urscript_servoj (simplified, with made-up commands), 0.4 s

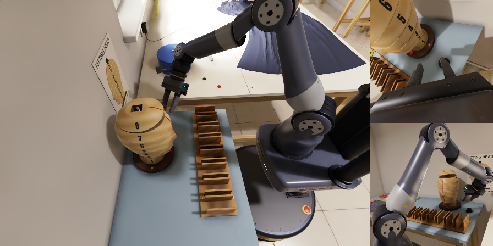R joints 33 43 79 46 66 -93, 556 -147 82, 37 55 -75, 65 -73 -22, 46. Torso joints 371. Base. Camera 489 367 627, 0 -62 -79, -100 4 -3
servoj([0.5780, 0.7474, 1.3826, 0.8081, 1.1577, -1.6169])
rq_move(149)
set_torso([0.371])
set_base([0.000, 0.000, 0.0000])

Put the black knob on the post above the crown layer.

servoj([0.5494, 0.7689, 1.4335, 0.7631, 0.9708, -1.7828])
